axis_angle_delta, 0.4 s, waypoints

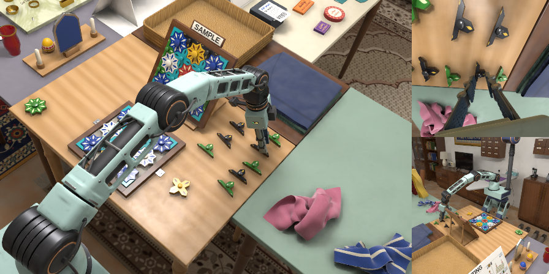R 745 -89 40, 13 -28 -95, 90 43 0, 28. Base. Camera -65 -393 1142, 50 33 -80, 65 -76 9

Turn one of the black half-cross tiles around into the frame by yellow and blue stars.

position: 0.0 0.0 -0.1; gripper: 0.8
base: 0.0 0.0 0.0
